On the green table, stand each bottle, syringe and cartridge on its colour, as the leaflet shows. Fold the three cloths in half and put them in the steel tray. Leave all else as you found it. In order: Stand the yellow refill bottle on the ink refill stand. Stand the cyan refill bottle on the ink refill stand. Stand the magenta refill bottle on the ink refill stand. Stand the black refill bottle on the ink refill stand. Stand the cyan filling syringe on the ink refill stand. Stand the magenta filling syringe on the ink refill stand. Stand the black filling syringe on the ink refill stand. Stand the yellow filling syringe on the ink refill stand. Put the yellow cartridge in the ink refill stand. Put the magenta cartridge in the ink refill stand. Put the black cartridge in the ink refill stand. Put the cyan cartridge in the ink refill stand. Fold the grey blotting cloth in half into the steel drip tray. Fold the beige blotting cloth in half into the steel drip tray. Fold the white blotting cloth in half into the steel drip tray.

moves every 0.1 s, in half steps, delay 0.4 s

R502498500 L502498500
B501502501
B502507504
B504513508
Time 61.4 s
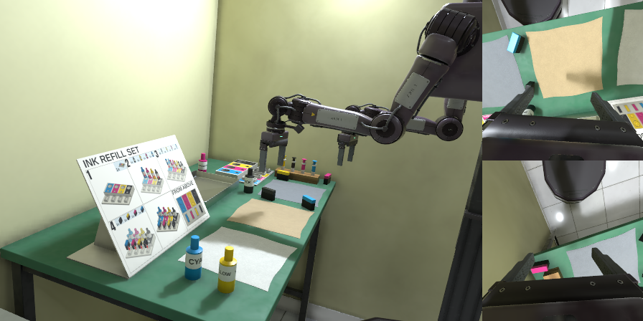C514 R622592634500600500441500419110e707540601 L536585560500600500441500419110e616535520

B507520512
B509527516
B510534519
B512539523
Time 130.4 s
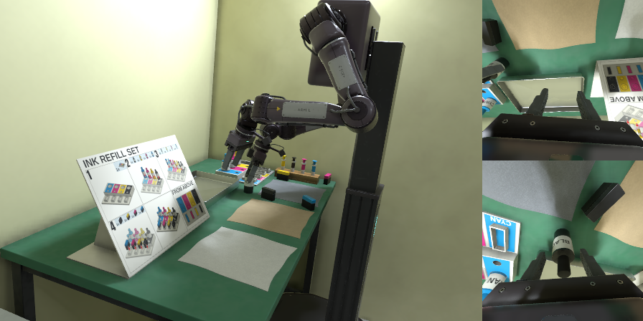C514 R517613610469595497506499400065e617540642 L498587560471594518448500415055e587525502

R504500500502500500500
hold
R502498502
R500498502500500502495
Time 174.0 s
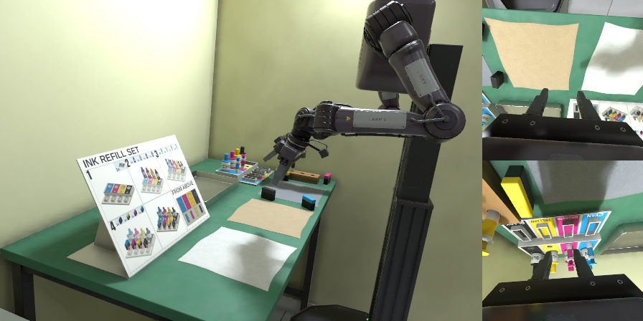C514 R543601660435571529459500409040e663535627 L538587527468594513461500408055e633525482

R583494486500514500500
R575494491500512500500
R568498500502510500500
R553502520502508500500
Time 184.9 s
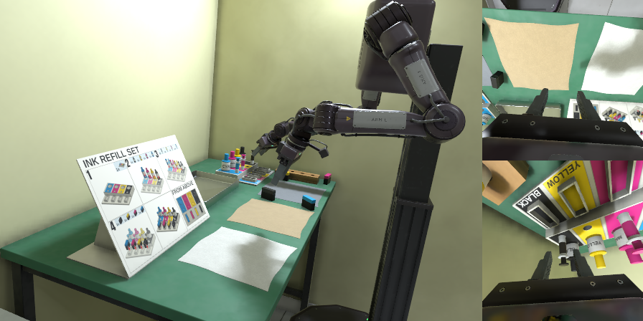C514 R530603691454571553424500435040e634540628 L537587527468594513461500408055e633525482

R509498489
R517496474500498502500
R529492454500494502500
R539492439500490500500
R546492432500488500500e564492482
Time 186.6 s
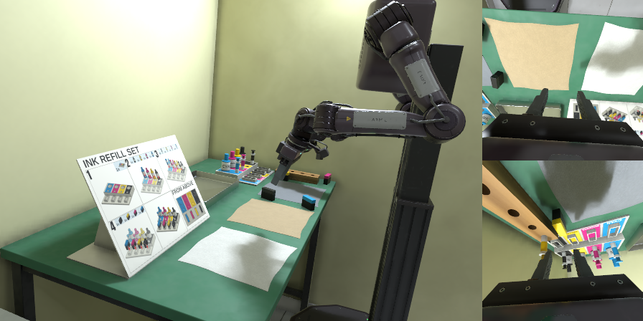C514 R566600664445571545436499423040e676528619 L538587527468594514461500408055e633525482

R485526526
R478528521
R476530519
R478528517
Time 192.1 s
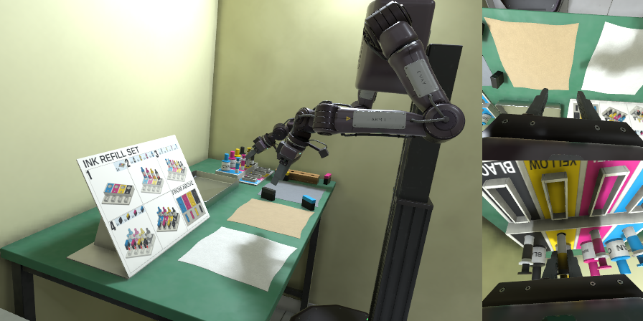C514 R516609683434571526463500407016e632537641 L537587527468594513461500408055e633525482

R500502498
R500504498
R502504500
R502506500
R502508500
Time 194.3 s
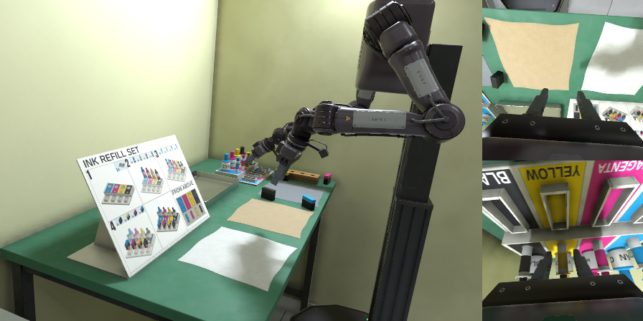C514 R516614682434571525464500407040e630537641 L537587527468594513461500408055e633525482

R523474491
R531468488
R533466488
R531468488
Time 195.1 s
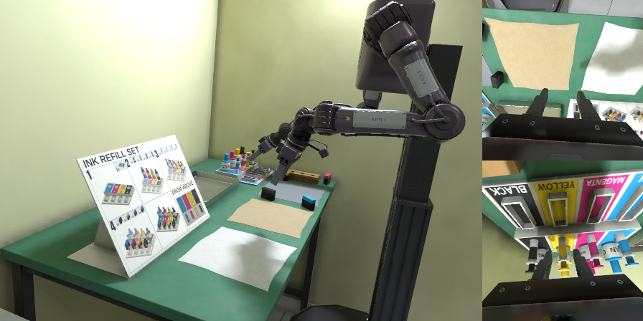C514 R524605679434571526464500407040e642537640 L538587527468594513461500408055e633525482

hold
R502498500
R504498500500500500495
R510498497500502498500
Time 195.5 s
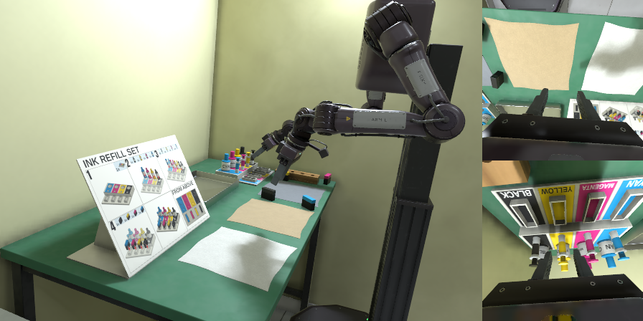C514 R526603679434571525464500407040e645537640 L537587527468594513461500408055e633525482

R519500492497502494500
R536504485495502489495
R550504482492504483500
R564506478489506477497
R573508473489508475500
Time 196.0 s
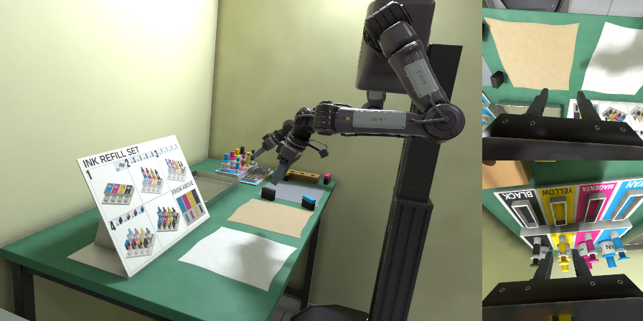C514 R528603678436573525463500407035e646537639 L537587527468594513461500408055e633525482

R579508470489506473500
R579508470489506473500
R571510475489506475500
R562514476489506477500
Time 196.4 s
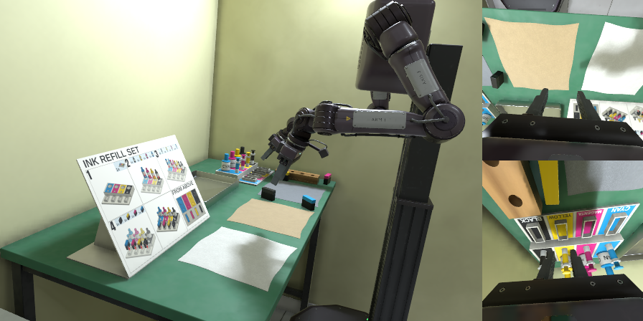C514 R541605673450583522459499409028e653536637 L537587527468594513461500408055e633525482

R544516482492504483500
R531516488495502489500
R517512494497502494500
R508510497
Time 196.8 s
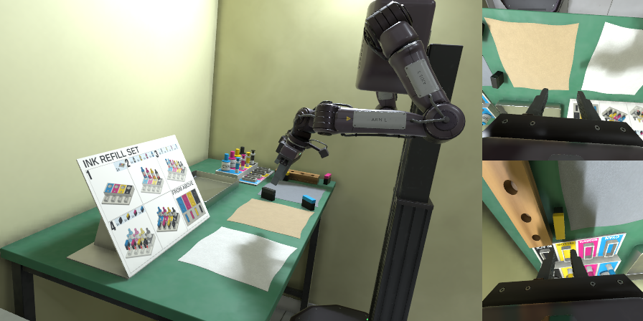C514 R557607667467593517455500411028e658536631 L537587527468594513461500408055e633525482

hold
hold
hold
hold
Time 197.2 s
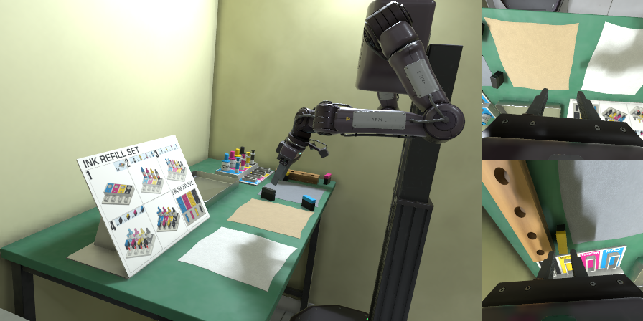C514 R561610666472595515453500412028e658536630 L537587527468594513461500408055e633525482

hold
R500498498
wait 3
R500502500500500500497
R500504500
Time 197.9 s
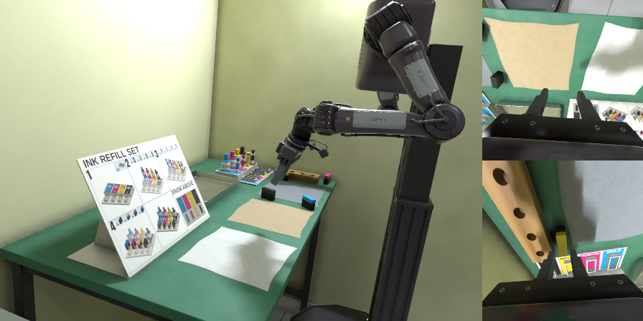C514 R561610666472595515454500411028e658536630 L537587527468594513461500408055e633525482

R500506500
R502510500500498500500
R502514500
R502514500
R500514502
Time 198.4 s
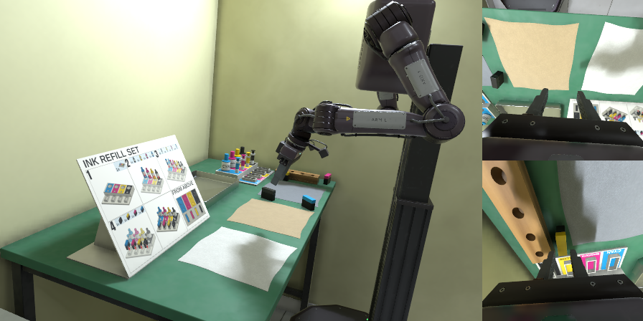C514 R560612666472595515454500411025e658536631 L537587527468594513461500408055e633525482

R502516502
R502516500500498500500
R502518498
R502516500
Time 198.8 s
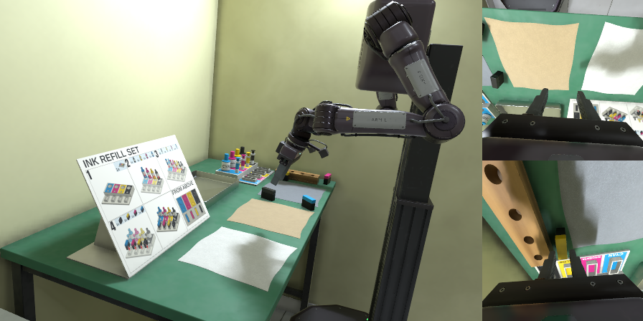C514 R560615666472595514454500411025e657536632 L537587527468594513461500408055e633525482

R502514500
R500510500
R500506500
hold
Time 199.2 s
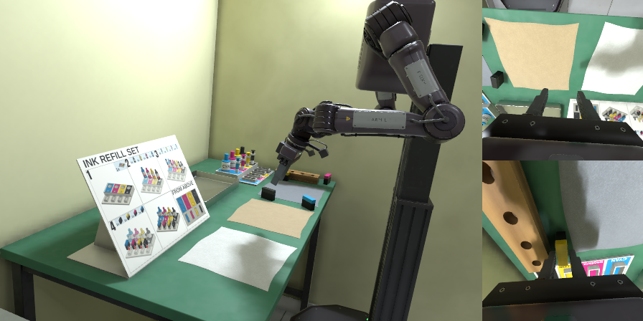C514 R560619666472595514455500411025e656536632 L537587527468594513461500408055e633525482

hold
hold
R504500498500500500495
hold
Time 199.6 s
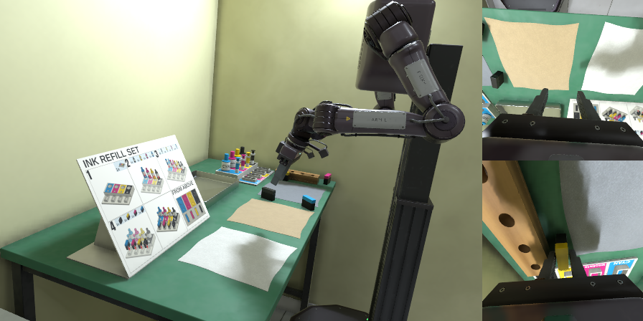C514 R560621666472595514455500411025e655537633 L537587527468594513461500408055e633525482

R502498500500500500495
R500498500500500500495
hold
hold
R502498500500500500495
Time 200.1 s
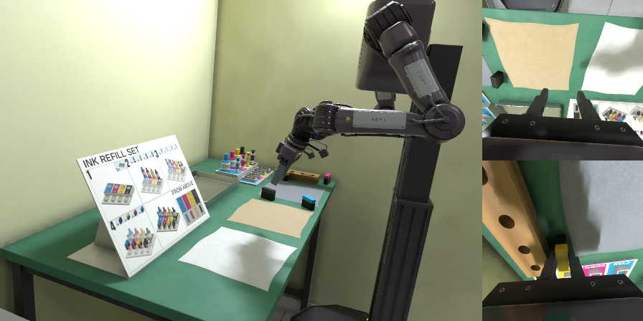C514 R560621666472595514455500411020e656536633 L537587527468594513461500408055e633525482

R502498500500500500504
hold
hold
R502492500
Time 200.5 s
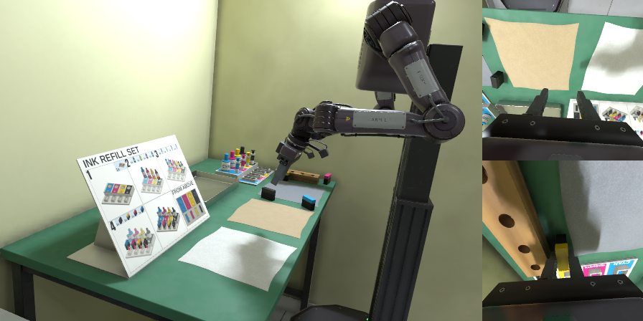C514 R560621666473595514455500411019e655537633 L537587527468594513461500408055e633525482

R502484500
R502470500
R496460500
R483462506
R467470512500498500500
R448482518500494500500
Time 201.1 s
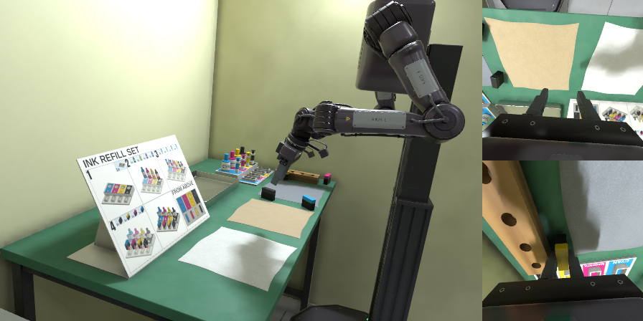C514 R560618666473595514455500411019e656536632 L537587527468594513461500408055e633525482

R432492522500492500500
R425496525500494500500
R427498527500494500500
R438500524500494500500
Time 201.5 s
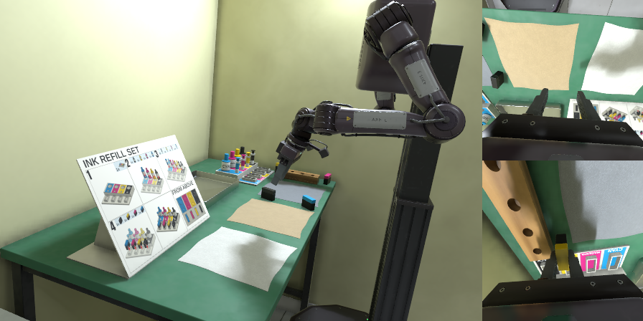C514 R555611668472595514456500410019e650538633 L537587527468594513461500408055e633525482

R452502518500496502500
R471510510
R487514506500498500500
R498512502
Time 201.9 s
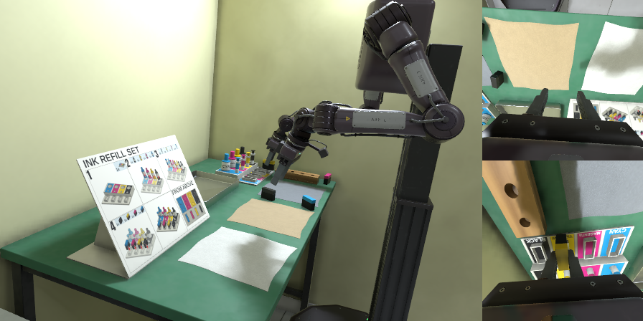C514 R538611674472595512461500408019e634538638 L537587527468594513461500408055e633525482

R500506500
hold
hold
hold
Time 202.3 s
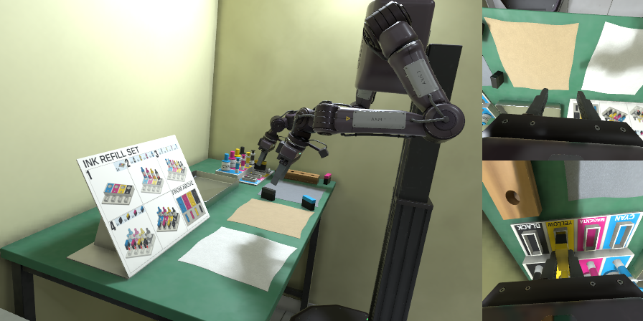C514 R532613676472595511463500407019e629538640 L537587527468594513461500408055e633525482

R502502500
R502504500
R500504498
R502506498
R502510500
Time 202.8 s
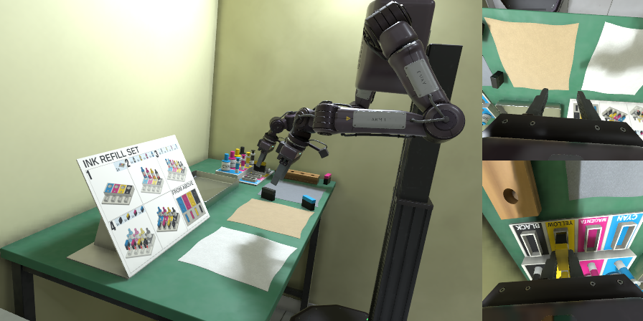C514 R532614676472595511463500407019e629537640 L537587527468594513461500408055e633525482

R502512500
R500510500
R502508500
hold
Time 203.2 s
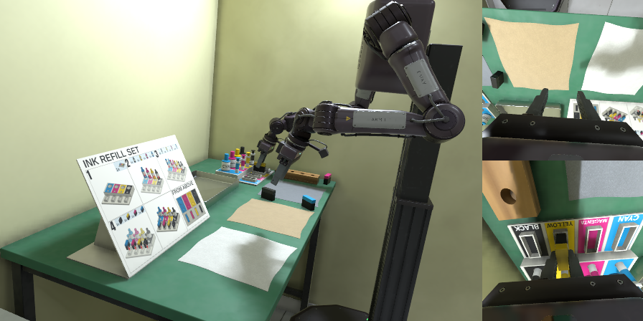C514 R532616676472595511463500407019e628537641 L537587527468594513461500408055e633525482

hold
hold
R502498500500500500510
R502498500500500500509
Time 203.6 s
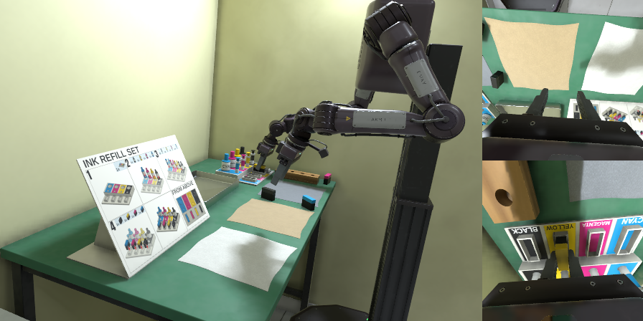C514 R532619676472595511463500407019e628537641 L537587527468594513461500408055e633525482

hold
hold
hold
hold
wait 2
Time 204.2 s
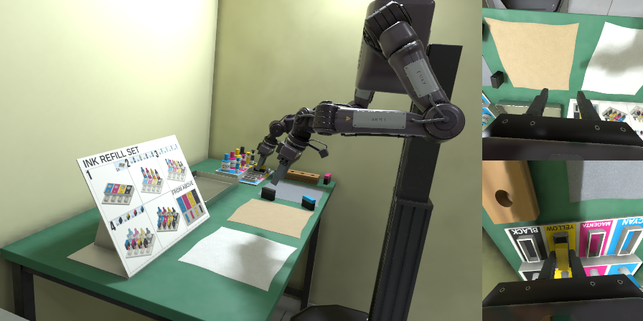C514 R532619676472595511463500407029e628537641 L537587527468594513461500408055e633525482

R504488498
R506476497
R509462495
R513456494
R511460495
R508472497
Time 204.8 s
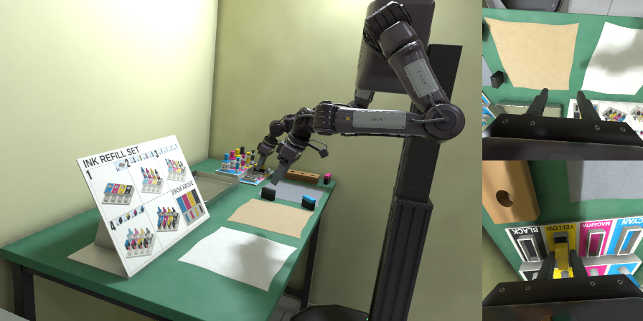C514 R533616676472595511463500407028e629537640 L537587527468594513461500408055e633525482

R504484498
hold
hold
hold
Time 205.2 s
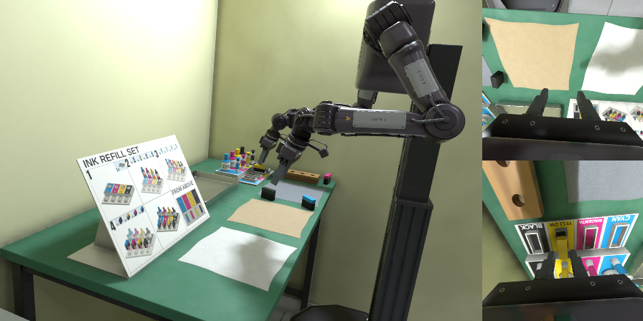C514 R535608675472595511463500407028e632538638 L537587527468594513461500408055e633525482

hold
hold
hold
R504500500
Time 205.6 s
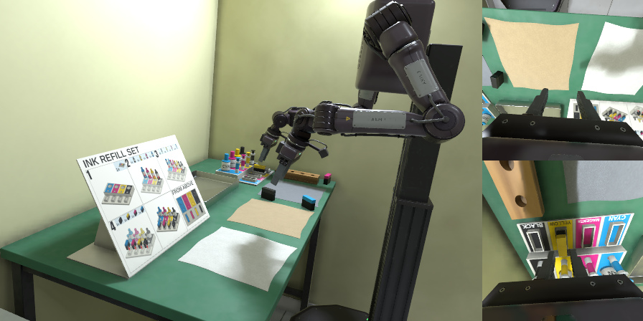C514 R535607675472595511463500407028e632538638 L537587527468594513461500408055e633525482

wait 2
R502498500
hold
R504498500500502500500
R510498499500506500500
R520498496500512502500
R530498494500518502500
R539498493500524500500
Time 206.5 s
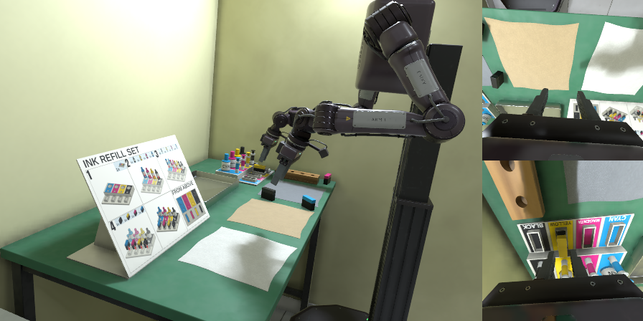C514 R535607675472595511463500407028e633538638 L537587527468594513461500408055e633525482

R547498492500530500500
R551498492500532500500
R551498492500534500500
R552498494500534500500
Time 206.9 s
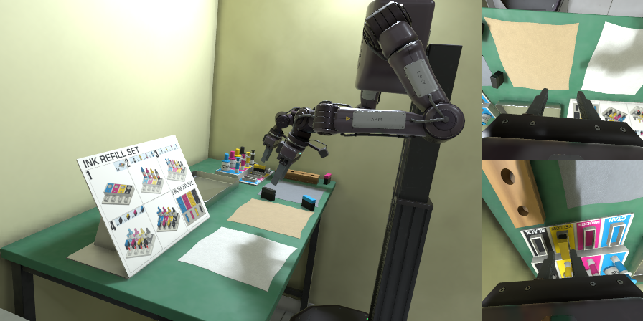C514 R540607674473595515453500412028e639539635 L537587527468594513461500408055e633525482

R552498494500532500500
R553498491500532500500
R553498491502534500500
R553498491502534500500
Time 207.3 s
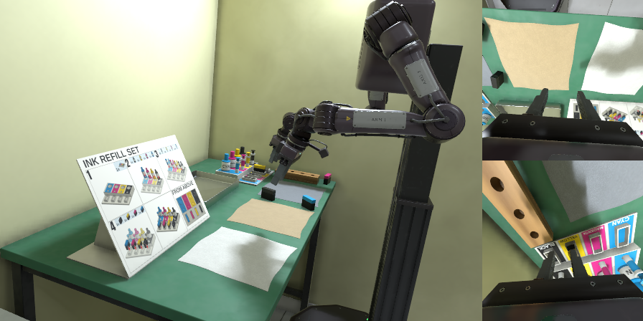C514 R551607672477595521432500427028e649538632 L537587527468594513461500408055e633525482

R553498491500532500500
R551498492500532500500e533488504
R551498492500532500500e531486508
R553500491500532500500
